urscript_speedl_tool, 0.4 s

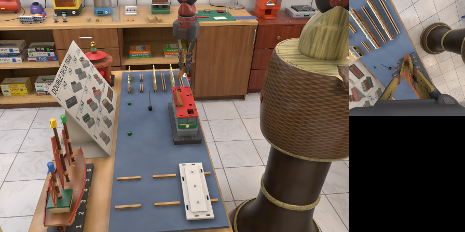R 47 527 1148, 0 100 1, 93 0 -36, 13. Base. Camera 711, 1 56 83, 100 -1 0

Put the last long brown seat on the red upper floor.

speedl(in_tool([-0.232, 0.099, 0.010, -0.01, -0.01, -0.89]), a=5)
rq_move(255)
set_base([0.000, 0.000, 0.000])
